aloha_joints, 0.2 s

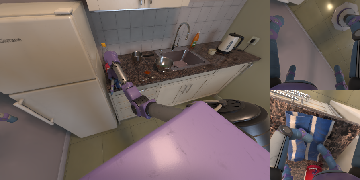R joints 42 -7 72 45 -142 8, 711 -209 24, 8 -7 -99, 67 74 0, 22, tips 0 -21 163, 146 0 157, 0 21 163, -143 0 160. L joints -1 137 118 -70 81 -93, 444 406 289, 0 0 -100, 0 -100 0, 195, tips 0 110 179, 110 0 179, 0 -110 179, -110 0 179. Camera 88 -39 617, 57 -33 -75, -50 -87 0
[-0.025, 2.395, 2.055, -1.223, 1.418, -1.629, 1.00, 0.000, 0.110, 0.179, 0.110, 0.000, 0.179, 0.000, -0.110, 0.179, -0.110, 0.000, 0.179, 0.740, -0.129, 1.251, 0.781, -2.473, 0.140, 0.11, 0.000, -0.021, 0.163, 0.146, 0.000, 0.157, 0.000, 0.021, 0.163, -0.143, 0.000, 0.160]

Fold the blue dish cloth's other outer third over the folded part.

[-0.025, 2.395, 2.055, -1.222, 1.418, -1.629, 1.00, 0.000, 0.110, 0.179, 0.110, 0.000, 0.179, 0.000, -0.110, 0.179, -0.110, 0.000, 0.179, 0.813, -0.139, 1.172, 0.797, -2.480, 0.109, 0.12, 0.000, -0.021, 0.163, 0.147, 0.000, 0.157, 0.000, 0.021, 0.163, -0.147, 0.000, 0.156]
